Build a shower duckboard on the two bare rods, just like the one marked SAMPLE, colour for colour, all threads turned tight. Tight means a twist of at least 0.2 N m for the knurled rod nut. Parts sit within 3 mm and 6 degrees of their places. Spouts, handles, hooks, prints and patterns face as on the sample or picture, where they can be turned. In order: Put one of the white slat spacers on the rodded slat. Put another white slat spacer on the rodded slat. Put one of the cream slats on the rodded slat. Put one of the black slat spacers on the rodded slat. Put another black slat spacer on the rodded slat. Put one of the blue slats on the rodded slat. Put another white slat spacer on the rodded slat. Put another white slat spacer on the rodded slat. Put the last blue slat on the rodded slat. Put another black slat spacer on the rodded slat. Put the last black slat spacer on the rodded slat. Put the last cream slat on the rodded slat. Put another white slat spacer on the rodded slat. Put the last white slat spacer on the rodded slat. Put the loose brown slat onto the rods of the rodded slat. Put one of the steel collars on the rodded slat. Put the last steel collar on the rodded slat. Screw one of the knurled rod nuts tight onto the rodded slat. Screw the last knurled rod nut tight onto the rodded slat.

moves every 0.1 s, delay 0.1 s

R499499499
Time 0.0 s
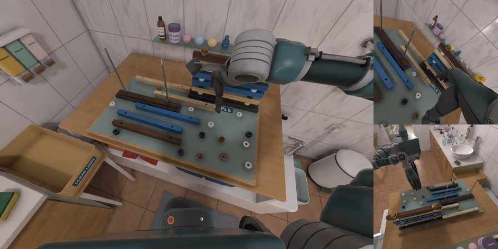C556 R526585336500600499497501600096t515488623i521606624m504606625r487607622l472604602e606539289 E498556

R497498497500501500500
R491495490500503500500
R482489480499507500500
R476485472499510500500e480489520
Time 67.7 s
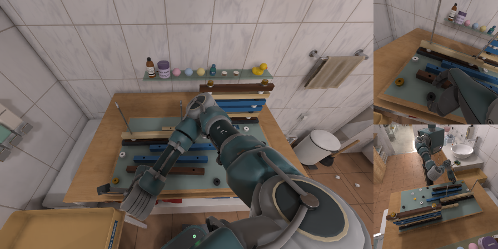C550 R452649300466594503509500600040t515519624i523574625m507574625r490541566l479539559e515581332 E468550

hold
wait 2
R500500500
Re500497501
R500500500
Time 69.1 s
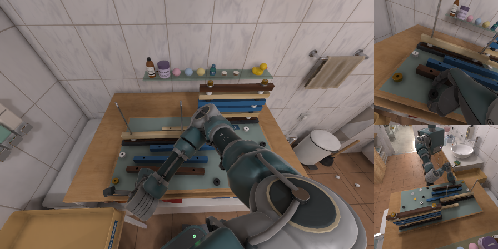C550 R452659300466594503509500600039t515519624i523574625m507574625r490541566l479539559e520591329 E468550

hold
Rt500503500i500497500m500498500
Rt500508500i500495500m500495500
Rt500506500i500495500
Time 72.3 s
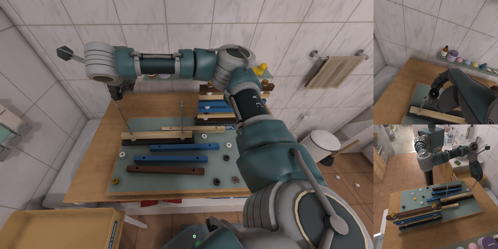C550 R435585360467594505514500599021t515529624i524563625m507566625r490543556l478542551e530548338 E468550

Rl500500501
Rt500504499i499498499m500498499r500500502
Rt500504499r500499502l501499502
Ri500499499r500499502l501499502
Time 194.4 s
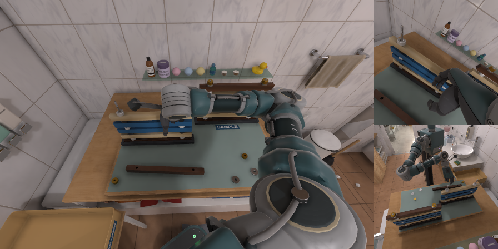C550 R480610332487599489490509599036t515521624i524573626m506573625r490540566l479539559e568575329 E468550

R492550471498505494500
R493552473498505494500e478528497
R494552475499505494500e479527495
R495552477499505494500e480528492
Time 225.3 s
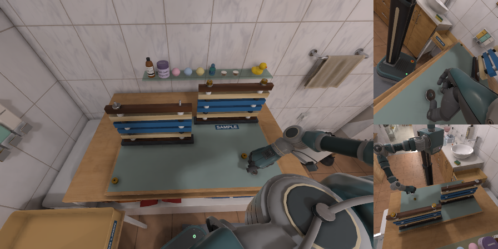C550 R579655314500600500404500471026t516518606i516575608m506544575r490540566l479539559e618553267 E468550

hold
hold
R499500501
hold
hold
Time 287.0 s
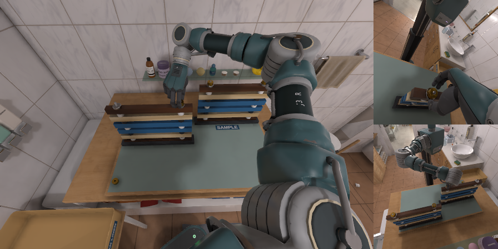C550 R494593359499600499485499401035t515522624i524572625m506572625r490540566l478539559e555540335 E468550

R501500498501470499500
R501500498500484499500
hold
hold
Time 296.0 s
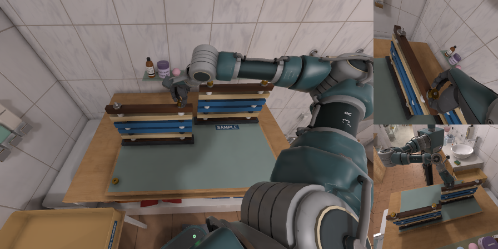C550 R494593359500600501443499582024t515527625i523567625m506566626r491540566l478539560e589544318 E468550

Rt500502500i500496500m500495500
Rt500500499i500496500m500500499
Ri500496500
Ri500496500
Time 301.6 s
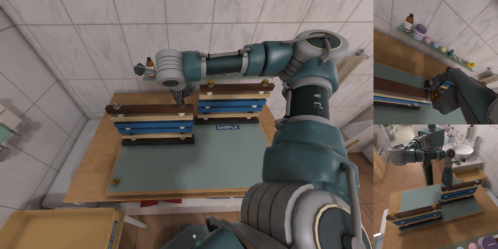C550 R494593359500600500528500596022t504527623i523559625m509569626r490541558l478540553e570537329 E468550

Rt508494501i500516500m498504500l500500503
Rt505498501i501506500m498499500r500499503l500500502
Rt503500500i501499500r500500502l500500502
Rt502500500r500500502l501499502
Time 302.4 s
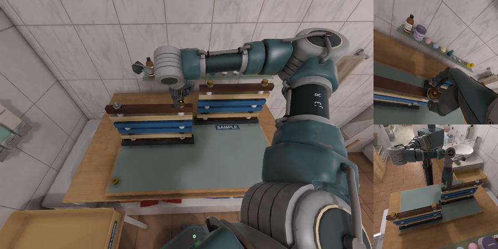C550 R492588357500600500526500597038t515520624i524573625m507573625r490540565l478539559e568534329 E468550

R461509464500483500500
R459520465500481500500
R460527467500480500500
R462531468500480500500
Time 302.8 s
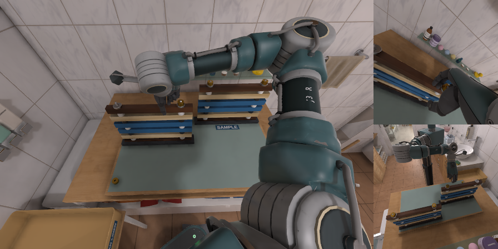C550 R478592344500600500501500600038t515520624i524573625m507573625r490540566l478539559e556533333 E468550

R462533469500481500500e467510510
R462534470500481500500e467510509
R462534471500480501500e467513507
R463534472500480501500
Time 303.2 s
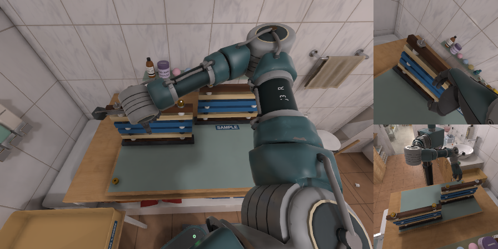C550 R462606332501600500474500597038t515520624i524573625m507573625r490540566l478539560e541538337 E468550

R464535472500480500500
R464535472500481500500
R464535472500481501500e467519501
R464536473500481501500
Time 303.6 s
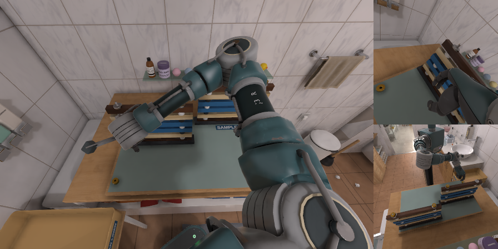C550 R448620321501600500449500586038t515520624i524573625m507573625r490540566l478539560e527546338 E468550

R463536473500480501500
R463536474500481500500
R464536474500482500500e466524492
R465536475500483501500e467523490
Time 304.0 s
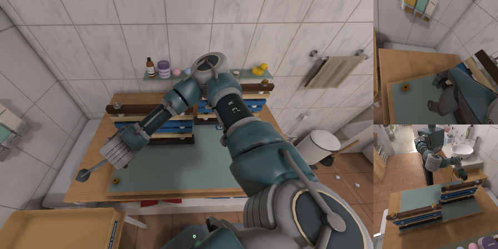C550 R433635311501600500427501569038t515520624i524573625m507573625r490540566l478539560e512556336 E468550

R471533479500485501500e473522490
R480528486500490501500e482520492
R490519493501495501500e490513495
R496508497
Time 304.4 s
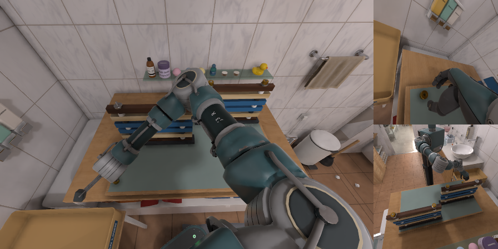C550 R423648304500600500416500554038t515520624i524573625m507573625r490540566l478539560e504563332 E468550

R499501498500499500500
hold
R500500500500500500500
hold
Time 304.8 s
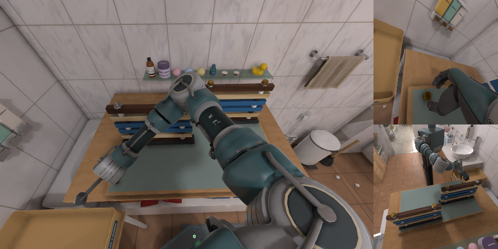C550 R422649303500600500415500553038t515520624i524573625m507573625r490540566l478539560e504563332 E468550

hold
hold
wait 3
R500513500
R500526500
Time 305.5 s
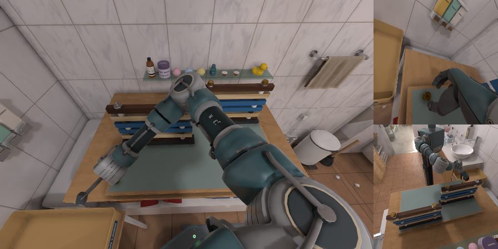C550 R422651304500600500415500553038t515520624i524573625m507573625r490540566l478539560e504565332 E468550

R501529499
R500522499
R500512499e499507498
Re498501499
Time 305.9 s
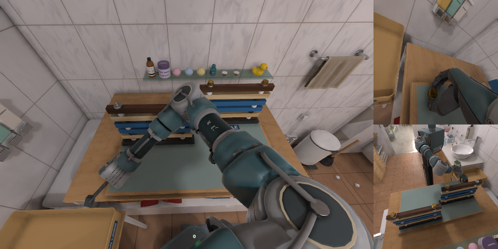C550 R422660304500600500415500553038t515520624i524573625m507573625r490540566l478539560e504571331 E468550

hold
hold
Rt500502500i500498500m500497500
Rt500508500i500493500m500492500
Rt500502500i500498501m500498500
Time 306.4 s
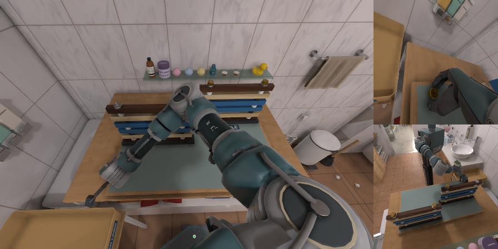C550 R422660304500600500415500553036t515520624i524572625m507572625r490540566l478539560e503571331 E468550

Rt501517497i499494499m499494498r500501499l501500499
Rt503531489i498486496m499487494r500500497l501500497
Rt505539483i498481493m499482492
R499498498t504531486i498482494r500500497l501500497
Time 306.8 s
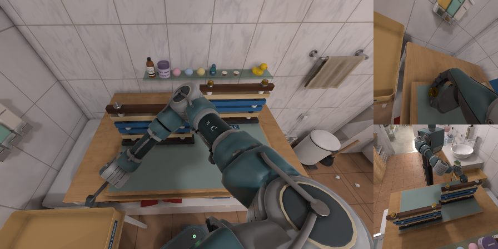C550 R422660304500600500415500553017t515533622i523567625m506564623r490540564l479539558e503571331 E468550

R497485500500499500500t503527488m500486494r500500497l501501497
R493470503500498500500t502520493i498486496m500489497
R487458510500495500500t503521492r500500497l500500498e500466505
R482455515501493500500t503521492i498487496m499490496l500500498e497461503
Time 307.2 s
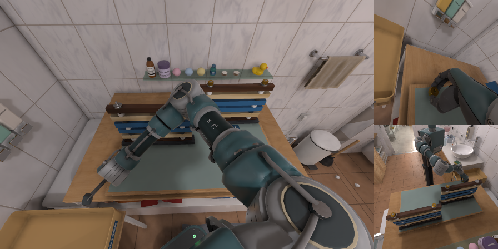C550 R420653305500600500414500552017t515533623i524566625m506564624r491540560l480540554e504564332 E468550

R477454520501491500500t503522491r499501497l500500498e497459502
R476456521500490500500t503523491i498486496m500489496l500501498
R479454524500490500500t503526490i498483495m500487495
R484453525500490500500r500501499l500501499e503462498
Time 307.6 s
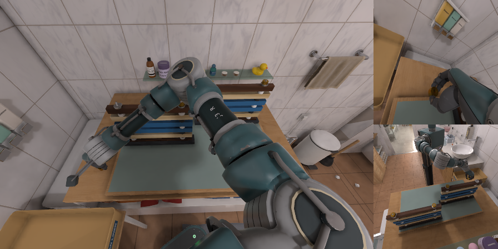C550 R411635314500600500408500540017t515533623i524566625m506563624r490541557l479540552e503548332 E468550

R491452526500491500500t503525490i498484495
R496452526500491500500t503523491i498486496m499489496r500502499l500501499
R501452526500492500500t503521492i498488496m499491496
R504453526501492500500t502519494i498489497m500492497
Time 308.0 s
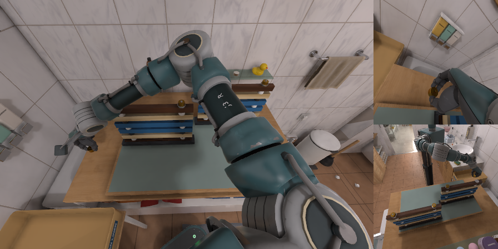C550 R408615325500600500404500528017t515532623i524565625m506563624r490542556l478541551e508535332 E468550

R507453526501493500500t502517494
R510454526500493500500t502516495i498490497m500493497
R512455527500492500500t502516495e520494503
R515457528500491500500t502515495
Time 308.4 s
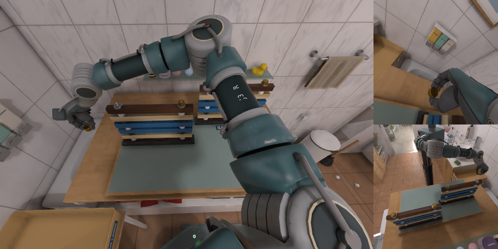C550 R411596336500600500402500518017t515532623i524565625m506563624r490543556l478542551e517531334 E468550

R519461531501490500500t502516495m500494498
R525468533500489499500t502517495
R531480534500487499500
R533492533500486500500
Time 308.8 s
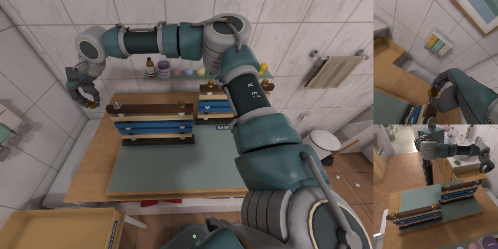C550 R420581349500600500400500503017t515532624i524565625m506563625r490543556l478542551e525534336 E468550

R528504525501489500500e514514505
R518509515501493499500
R507506505501496499500
R501503500
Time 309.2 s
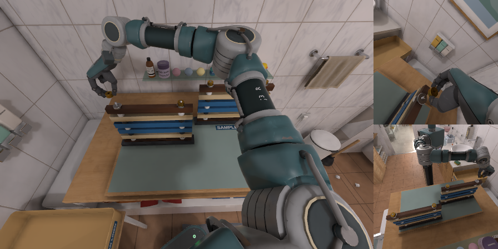C550 R429583359500600500401500489017t515532624i524565625m506563625r490543556l478542551e529538337 E468550

hold
hold
R503503496t502515495
R504506494
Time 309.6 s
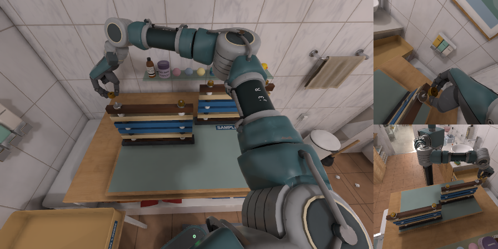C550 R430583359500600500401500488017t515532624i524565625m506563625r490543556l478542551e530538337 E468550

R504509493
R503508495t501513496i499492498m500495498
R502507496t501510497i499493498m500496499
R500504498
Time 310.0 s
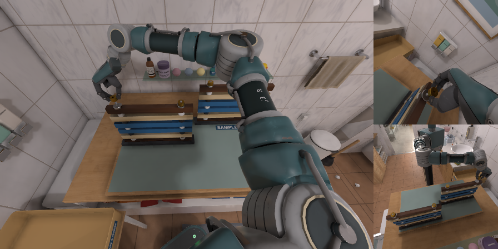C550 R431587357500600500401500488018t515531624i524565625m506563625r490543556l478542551e532540337 E468550

R499504498
R499505498
R500508498
R500510498
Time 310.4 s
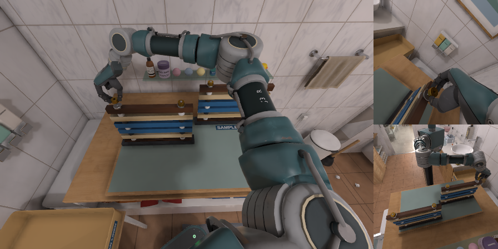C550 R431589357500600500401500488018t515531624i524565625m506563625r490543556l478542551e532541337 E468550

R500508498
R500505498
R500502498
hold
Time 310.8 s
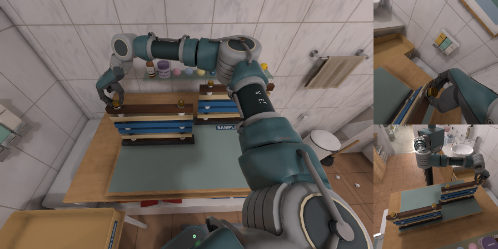C550 R431592357500600500401500488018t515531624i524565625m506563625r490543556l478542551e533542338 E468550

hold
R499499498500503500500t502516495i498490497m500493497
R498498497500507500500t502521492i498488496m500491496
R498498496500518500500t502519494i498489497m500492497e503486498
R499498497500528500500t503518494i499490497m500493497e505476496
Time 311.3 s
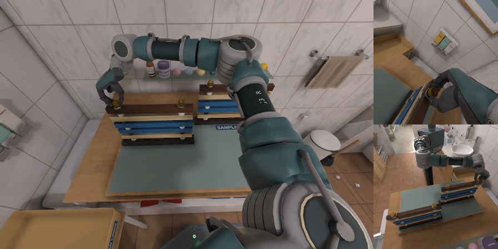C550 R431592357500600500400500495017t515531624i523565625m506563624r490543556l478542551e533540337 E468550

R499498497500536500500t503521492i498489496m500492496
R499498497500539501500t504524491i498488496m500490496
R499499497500540501500t504526490i498487496
R499499497500542500500m500489496e484486495
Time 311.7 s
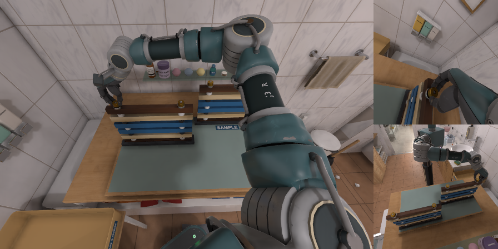C550 R431592357500600500410500544017t514531624i523565625m506563624r490543556l478542551e533528334 E468550

R498499498500545500500
R498499498500549500500t505524491
R498498498500551500500t505523491i498488496m499490495e459487490
R498498498500552500500t505521492i498489496m499491496
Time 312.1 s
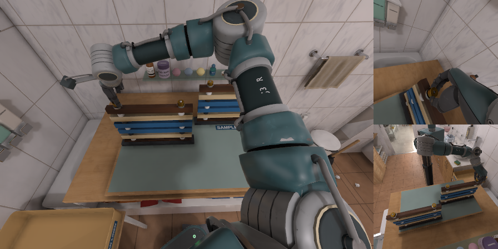C550 R431592357500600500455500589017t514531624i524564625m507563625r490543556l478542551e521524332 E468550

R498498499500553500500t505520493i498489497e452496486
R498498498500553500500m500492497
R498498498500553500500
R498498497500552500500e453513484
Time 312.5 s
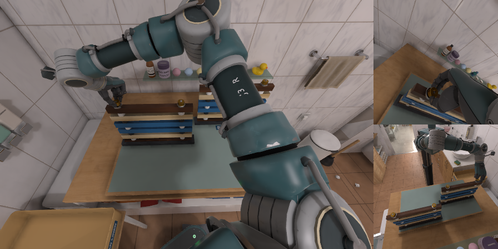C550 R431592357500600500526500597017t515531624i523565625m506563625r490543556l478542551e503524326 E468550

R499498497499550500500t504519493i499489496
R499498496499542500500e463515484
R499498497499532500500t504518494e471513486
R499498497500518500500t504519494i498489497
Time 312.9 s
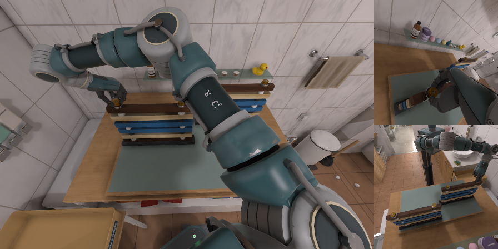C550 R431592357500600500578500562017t515532624i524565625m506563625r490543556l478542551e489529320 E468550

Rt504520493m499491496
hold
hold
R500498497t504518493m500492496
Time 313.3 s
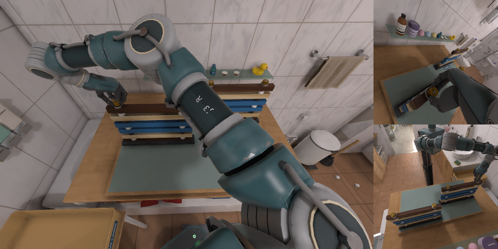C550 R431592357500600500584500554017t515532624i524565625m506563625r490543556l478542551e488530320 E468550

Rt502509497i499494498m500496498
R500498497500498500500t499500500i500501500m500500501
R500498497500494500500t500499500m500501500
R500498498500487500500t500499500i500502500m500502500
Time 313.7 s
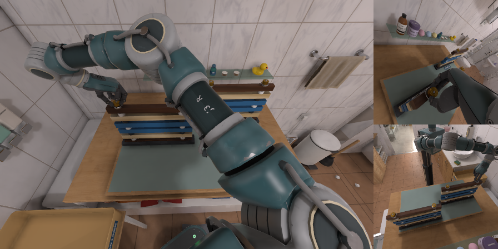C550 R431591357500600500582500557020t515530624i524567626m506564625r490543556l478542551e489529320 E468550

R500500498500475500500t500498500i500502500m500502499
R500500499500464500500t500497500i500503500m500503500e526485510
R500500499500455500500t500493500i500504500m500507500r500498503l500499501
R500499499500450500500m501507500r500498506l500498505
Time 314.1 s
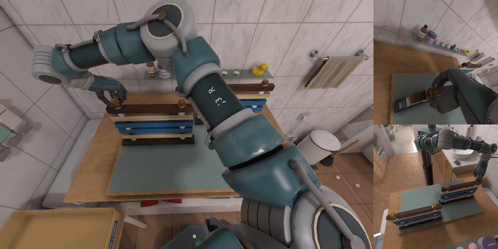C550 R431592357500600500548500588028t515526624i524571626m505569625r490542557l478541551e499523324 E468550

R500500498500448499500i500501500m501504500r500498506l500499504e544492515
R500499499500448500500m501500500r500500502l501499506
R500500499500448500500r500500502e546502514
R501500499500448500500r500500502l501499504
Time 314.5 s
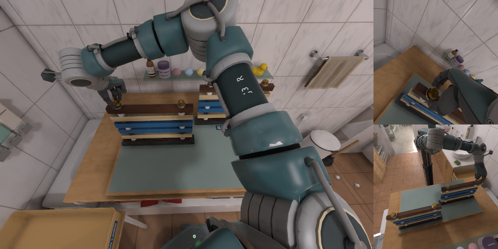C550 R431592357501600500477500597034t515523624i524572626m507572625r490540562l479539558e517521330 E468550

R501500498500448500500r500499503l500500502
R500500498500450500500r500500502e536518510
R500500499500454501500r500500502
R499500500500458501500
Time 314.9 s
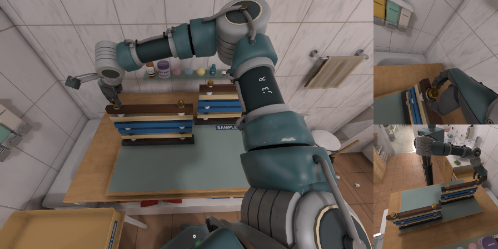C550 R431592357501600500419500559034t515522624i524572626m507572625r490540565l479539560e531527334 E468550

R499500500500460500500
R499500499500460500500e504538509
R500500498500459500500e497549509
R500501499500457500500e487552506
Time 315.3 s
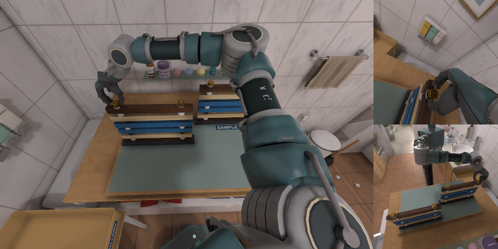C550 R431592357500600500400500506034t515522624i524572626m507572625r490540566l479539560e534542338 E468550

R500501499500453499500
R499501498500450499500
R498499497501448500500
R499500497501453501500
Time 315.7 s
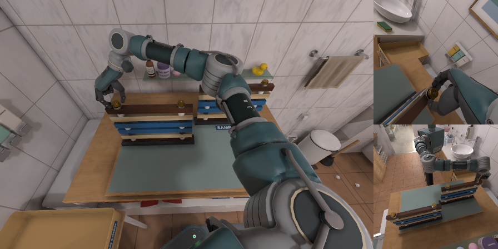C550 R431592357500600500419500442034t515522624i524572626m507572625r490540566l479539560e519553337 E468550

R500499497500462500500
R501499498500476499500
R500499498501489499500
hold
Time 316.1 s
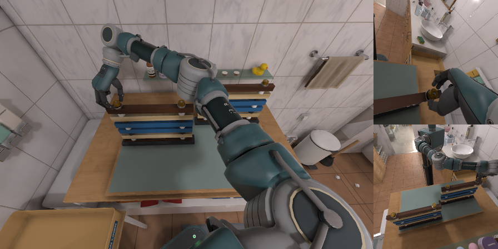C550 R431592357500600499446499416034t515522624i524572626m507572625r490540566l479539560e506553333 E468550

R501499498
R501499498500500500500i500499500
Rt500505501i500494500m500495501
R500500498500501500500t500509501m500490501
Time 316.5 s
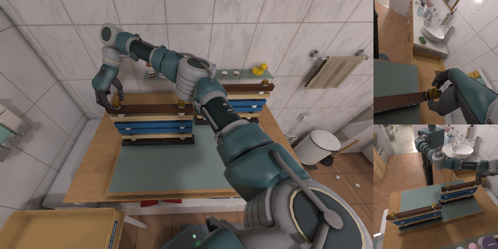C550 R431592357500600500447499415032t515523624i524570626m507571625r490540566l479539560e506553333 E468550

Rt500504500i500494500m500495500
Rm500498500
R500499498500506500500t501510497i499495499m499496498r500500499l500500499
R500499498500514500500t502521494i498491497m499490496r500500497l500500497
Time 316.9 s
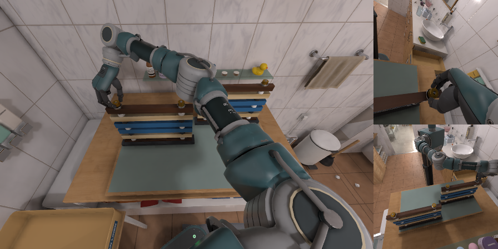C550 R431592357500600500444500417021t515528624i524564626m506564626r490540566l479539559e507553334 E468550

R501499498501525500500t502523492i498490496m499490495l501500497
R500499498501535500500t502521493r500500497
R500499498500543501500t502522493i499490497m500489496r500500497l501501498
R499499498500547501500t503524491i499488496m500487495r500500497l501500498
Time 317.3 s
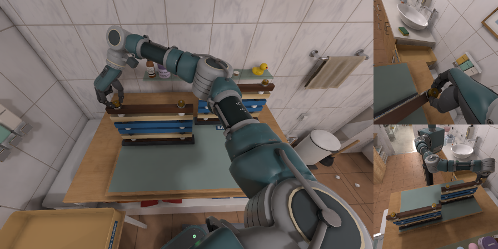C550 R431592357500600500413501450018t515530624i523563625m506564625r490540562l479540556e523555337 E468550

R499498498500548501500m500488495r500500497l500500498
R499498498500546501500m499487495r500500497l500500498e528469500
R499498498500545501500t503520493i498490497m499489495l500500498
R499498498500544501500t502516495i498493498m500491497r500501498l500501498
